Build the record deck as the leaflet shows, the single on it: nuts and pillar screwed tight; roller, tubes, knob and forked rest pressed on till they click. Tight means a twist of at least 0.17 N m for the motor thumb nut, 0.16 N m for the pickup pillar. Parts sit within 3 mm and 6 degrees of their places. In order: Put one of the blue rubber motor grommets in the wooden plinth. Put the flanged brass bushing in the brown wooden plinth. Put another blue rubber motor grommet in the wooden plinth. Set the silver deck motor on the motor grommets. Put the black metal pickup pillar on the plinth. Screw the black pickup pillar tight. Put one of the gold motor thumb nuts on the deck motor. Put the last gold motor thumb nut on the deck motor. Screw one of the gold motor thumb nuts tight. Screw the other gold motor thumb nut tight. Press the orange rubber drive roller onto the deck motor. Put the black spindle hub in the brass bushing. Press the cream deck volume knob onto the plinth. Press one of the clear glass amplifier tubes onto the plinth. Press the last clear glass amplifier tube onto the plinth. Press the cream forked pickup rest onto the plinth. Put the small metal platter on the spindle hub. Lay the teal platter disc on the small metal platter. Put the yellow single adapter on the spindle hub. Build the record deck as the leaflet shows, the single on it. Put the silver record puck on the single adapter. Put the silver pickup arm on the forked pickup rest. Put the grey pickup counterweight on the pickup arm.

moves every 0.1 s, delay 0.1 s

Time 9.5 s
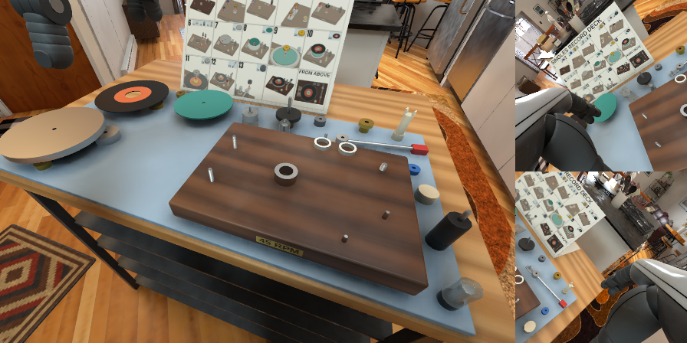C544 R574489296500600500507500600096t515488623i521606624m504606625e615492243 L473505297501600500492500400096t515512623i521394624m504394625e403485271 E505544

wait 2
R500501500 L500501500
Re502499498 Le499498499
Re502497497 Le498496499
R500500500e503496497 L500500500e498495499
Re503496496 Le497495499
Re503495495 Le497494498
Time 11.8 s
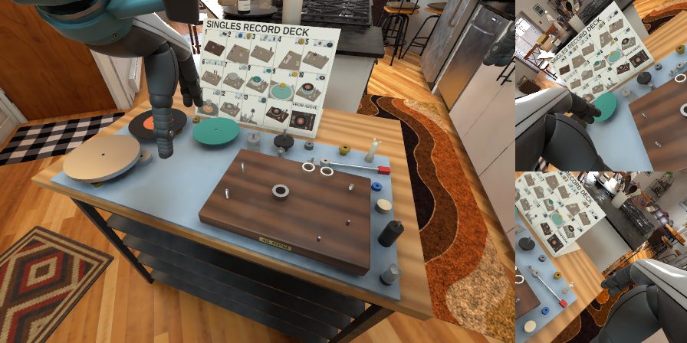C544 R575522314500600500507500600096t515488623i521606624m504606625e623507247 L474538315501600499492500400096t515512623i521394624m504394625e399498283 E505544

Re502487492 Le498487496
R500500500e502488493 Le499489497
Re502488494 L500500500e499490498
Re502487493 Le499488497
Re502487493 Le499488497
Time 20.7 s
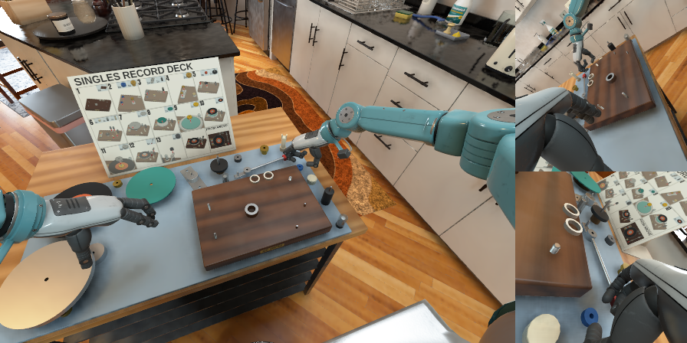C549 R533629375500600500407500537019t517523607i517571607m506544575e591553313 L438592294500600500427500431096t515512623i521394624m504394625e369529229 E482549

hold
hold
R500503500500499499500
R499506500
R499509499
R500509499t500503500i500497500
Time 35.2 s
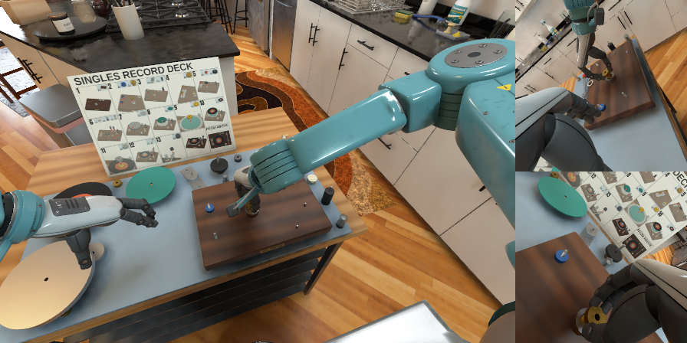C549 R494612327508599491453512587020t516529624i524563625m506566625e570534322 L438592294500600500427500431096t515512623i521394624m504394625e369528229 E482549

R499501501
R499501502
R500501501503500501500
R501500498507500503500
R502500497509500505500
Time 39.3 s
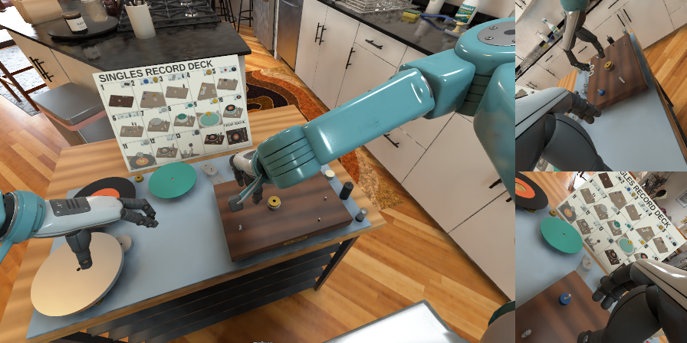C549 R494598326502600503453498588042t515518625i524576626m506575625e570528320 L438592294500600500427500431096t515512623i521394624m504394625e365529228 E482549

B499557501
B499551501
B499541501
B500530501
B500516501
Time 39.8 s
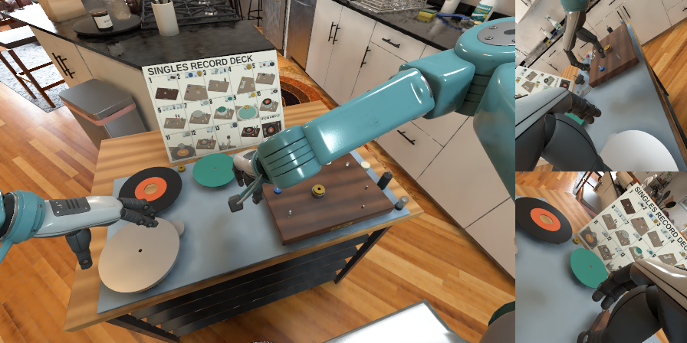C549 R495597326502600503453498588042t515518625i524576626m506575625e573528321 L438592294500600501427501431096t515512623i521394624m504394625e368529229 E482549

hold
hold
B500500500
Le500508500
Le498519496
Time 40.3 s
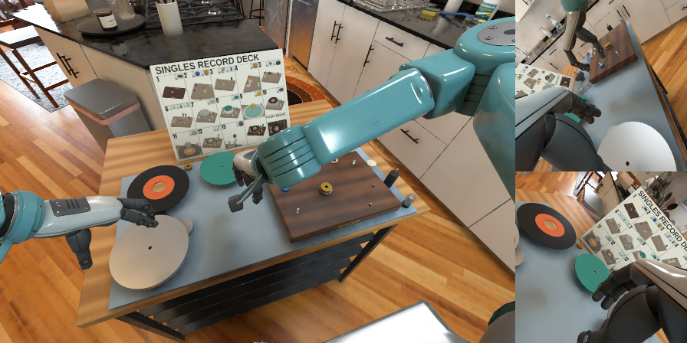C549 R494598326502600503453498588042t515518625i524576626m506575625e573528321 L438592294500600500427500431096t515512623i521394624m504394625e368530229 E482549

Le498522495
Le499520496
Le500521497
Le501520498
Le502521498
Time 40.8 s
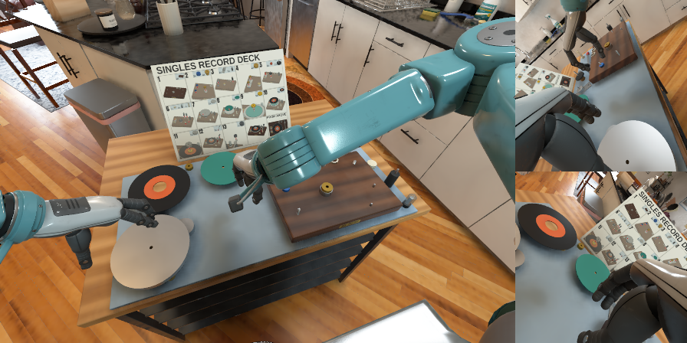C549 R495598326502600503453498588042t515518625i524576626m506575625e574528321 L438592294500600500427500431096t515512623i521394624m504394625e368539228 E482549

L501500500e503522499
Le503522498
Le504523498
Le505524498
Le507525499
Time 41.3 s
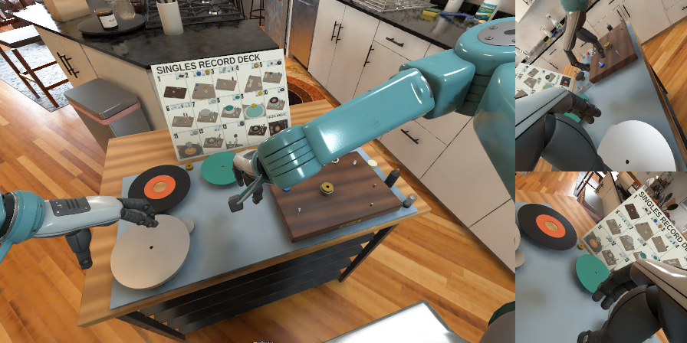C549 R495598326502600503453498588042t515518625i524576626m506575625e574528321 L438592294500600500427500431096t515512623i521394624m504394625e370553226 E482549

Le508525500
Le510527501
Le512529501
Le510522501
hold
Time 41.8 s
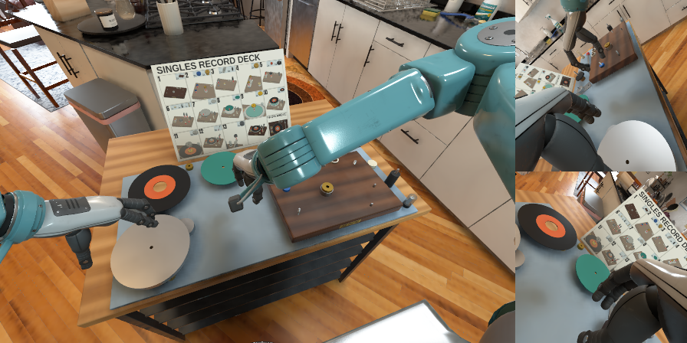C549 R495598326502600503453498588042t515518625i524576626m506575625e574528321 L438592294500600500427500431096t515512623i521394624m504394625e375567226 E482549

hold
hold
R509496501500497500500 L492502502504504502500
R520492503500493500500 L482504503508508504500
R534492505500488500500 L475506504510511505500
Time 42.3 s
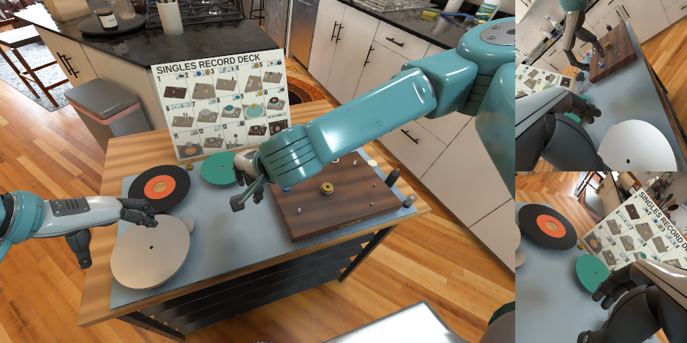C549 R497596326502600503450498586042t515518625i524576626m506575625e580527319 L435593294498600504425502434096t515512623i521394624m504394625e375566223 E482549

R544494506499485500500 L471507505512513506500
R551495507498483500500e567498461 L470507505513513506500
R554496507498481500500e564499453 L469508504513513505500
R554497507499481500500 L469509504513513504500
R554498508499481500500 L469509505513513503500
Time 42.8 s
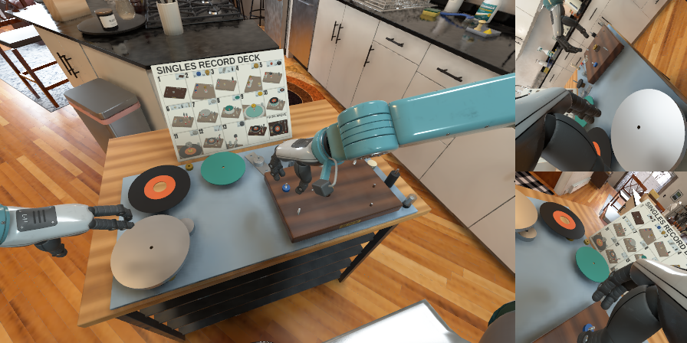C549 R522593330500600502426499568042t515518625i524576626m506575625e613527298 L419597298493596528411506455096t515512623i521394624m504394625e371560211 E482549

R554498508499481500500 L469509506514513503500
R554499508499480499500 L468511505514513502500
R554499508499480499500 L468512504514513501500
R554499508499480499500 L468512505514513501500
R551499507499481499500 L468514506514514500500
